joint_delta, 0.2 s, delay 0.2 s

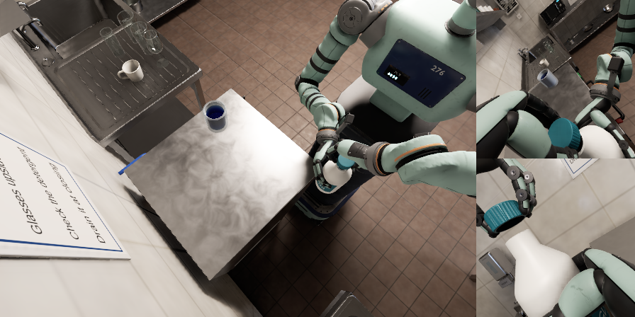R joints 14 13 -36 126 15 -52 116, 409 43 1216, 26 96 -13, 96 -26 0, 63, tips 16 -10 103, 13 67 106, 2 63 108. L joints 109 55 -88 99 -67 63 144, 411 23 1322, -10 3 -99, -18 98 5, 31, tips 12 -12 105, 17 -56 106, 3 -54 105. Torso joints 441. Camera 738 34 1891, -23 -31 -92, -73 68 -4

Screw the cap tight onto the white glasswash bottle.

R501500500500501497501485t496532503i503467491m502477492 L485501504495510501489485t503469492i500521492m500509496
